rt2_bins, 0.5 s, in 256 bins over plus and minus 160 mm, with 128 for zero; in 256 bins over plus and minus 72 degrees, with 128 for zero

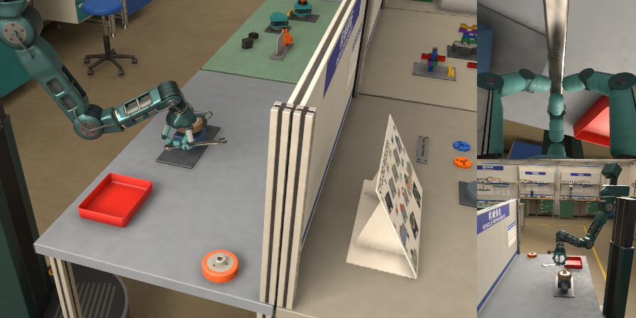R 499 102 97, -2 0 -100, -39 -92 1, 14, tips 0 -17 137, 14 8 137, -11 6 134. Base. Camera 677 -1416 1059, 1 83 -55, 100 0 2

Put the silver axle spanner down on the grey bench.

0 111 74 72 127 131 120 254 128 128 128 128 128 128 128 128 128 128 128 128
